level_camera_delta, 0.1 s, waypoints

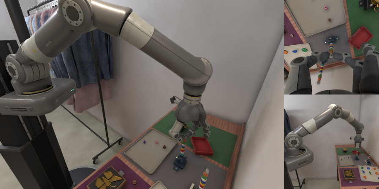R 177 395 416, 0 100 0, 89 0 46, 8, tips 0 -18 157, 30 99 174, 0 13 159, -30 95 176. Base. Camera 1431, 0 42 91, 100 0 0

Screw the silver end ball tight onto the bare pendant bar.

R501500498500594500492t500509495i500496502m500487493r500499500 B500500500
